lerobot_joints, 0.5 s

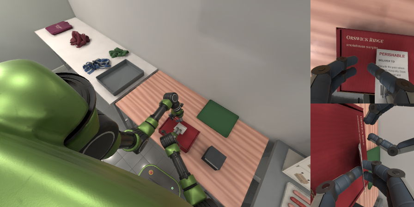R joints -55 0 86 -17 -76 64, 455 70 141, 85 -9 -51, 51 -6 86, 0, tips 0 -7 144, 12 6 146, -12 6 146. L joints -2 11 80 40 -93 89, 527 134 140, -1 0 -100, -9 -100 0, 17, tips 0 18 145, 12 -16 146, -12 -17 146. Torso joints 812. Base. Camera 93 39 1005, 46 30 -84, 54 -84 0
{"right_j1.pos": -54.6, "right_j2.pos": 0.0, "right_j3.pos": 85.8, "right_j4.pos": -17.2, "right_j5.pos": -76.4, "right_j6.pos": 63.9, "right_grip.pos": 0, "right_thumb_x.pos": 0.0, "right_thumb_y.pos": -6.8, "right_thumb_z.pos": 143.7, "right_index_x.pos": 11.5, "right_index_y.pos": 6.1, "right_index_z.pos": 145.7, "right_middle_x.pos": -11.5, "right_middle_y.pos": 6.2, "right_middle_z.pos": 145.7, "left_j1.pos": -2.3, "left_j2.pos": 11.1, "left_j3.pos": 80.4, "left_j4.pos": 39.9, "left_j5.pos": -93.3, "left_j6.pos": 88.8, "left_grip.pos": 14, "left_thumb_x.pos": 0.0, "left_thumb_y.pos": 17.7, "left_thumb_z.pos": 145.1, "left_index_x.pos": 11.5, "left_index_y.pos": -16.4, "left_index_z.pos": 146.3, "left_middle_x.pos": -11.5, "left_middle_y.pos": -16.9, "left_middle_z.pos": 146.2, "t1.pos": 811.7, "forward.pos": 0.0, "left.pos": 0.0, "turn_left.pos": 0.0}

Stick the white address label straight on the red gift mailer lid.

{"right_j1.pos": -52.1, "right_j2.pos": 1.7, "right_j3.pos": 82.5, "right_j4.pos": -8.7, "right_j5.pos": -78.6, "right_j6.pos": 60.0, "right_grip.pos": 0, "right_thumb_x.pos": 0.0, "right_thumb_y.pos": -0.7, "right_thumb_z.pos": 141.3, "right_index_x.pos": 11.5, "right_index_y.pos": -1.1, "right_index_z.pos": 142.7, "right_middle_x.pos": -11.5, "right_middle_y.pos": -1.0, "right_middle_z.pos": 142.5, "left_j1.pos": -10.9, "left_j2.pos": 11.6, "left_j3.pos": 73.5, "left_j4.pos": 40.0, "left_j5.pos": -82.9, "left_j6.pos": 90.7, "left_grip.pos": 14, "left_thumb_x.pos": 0.0, "left_thumb_y.pos": 18.0, "left_thumb_z.pos": 145.2, "left_index_x.pos": 11.5, "left_index_y.pos": -16.8, "left_index_z.pos": 146.4, "left_middle_x.pos": -11.5, "left_middle_y.pos": -17.3, "left_middle_z.pos": 146.3, "t1.pos": 811.7, "forward.pos": 0.0, "left.pos": -0.1, "turn_left.pos": 0.0}
